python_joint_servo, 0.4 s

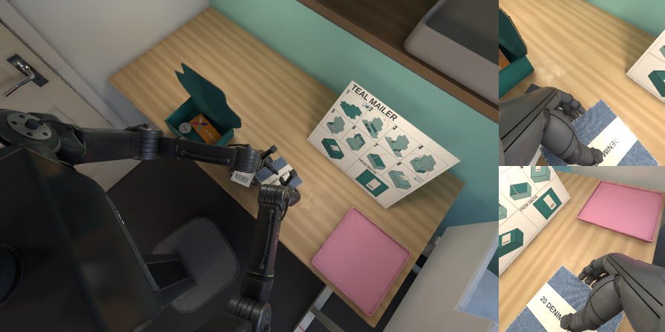R joints 21 12 -44 89 3 -76 134, 530 -43 944, 38 58 -72, 28 -81 -51, 55, tips 13 6 105, 18 73 106, 3 73 105, -10 73 102, -23 75 92. L joints 25 16 -51 89 7 -76 140, 529 44 944, 38 -58 -72, -27 -82 51, 55, tips 12 -6 105, 18 -73 105, 3 -73 105, -10 -73 102, -23 -74 92. Torso joints 931. Base. Camera 289 -137 1736, 21 27 -94, 81 -58 1
right.servo_j([0.365, 0.213, -0.768, 1.548, 0.046, -1.325, 2.346])
right.gripper.move(0.055)
right.move_thumb(0.013, 0.006, 0.105)
right.move_index(0.018, 0.073, 0.106)
right.move_middle(0.003, 0.073, 0.105)
right.move_ring(-0.010, 0.073, 0.102)
right.move_little(-0.023, 0.075, 0.092)
left.servo_j([0.439, 0.282, -0.887, 1.551, 0.124, -1.324, 2.447])
left.gripper.move(0.055)
left.move_thumb(0.012, -0.006, 0.105)
left.move_index(0.018, -0.073, 0.105)
left.move_middle(0.003, -0.073, 0.105)
left.move_ring(-0.010, -0.073, 0.102)
left.move_little(-0.023, -0.074, 0.092)
torso.move(0.931)
base.move(0.000, 0.000, 0.000)

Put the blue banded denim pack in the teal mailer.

right.servo_j([0.364, 0.210, -0.769, 1.550, 0.048, -1.320, 2.348])
right.gripper.move(0.040)
right.move_thumb(0.013, 0.005, 0.105)
right.move_index(0.018, 0.073, 0.105)
right.move_middle(0.003, 0.063, 0.104)
right.move_ring(-0.011, 0.073, 0.102)
left.servo_j([0.438, 0.280, -0.887, 1.553, 0.127, -1.319, 2.448])
left.gripper.move(0.040)
left.move_index(0.018, -0.072, 0.105)
left.move_middle(0.004, -0.062, 0.104)
left.move_ring(-0.010, -0.073, 0.103)
left.move_little(-0.023, -0.075, 0.092)
base.move(-0.007, 0.011, 0.011)
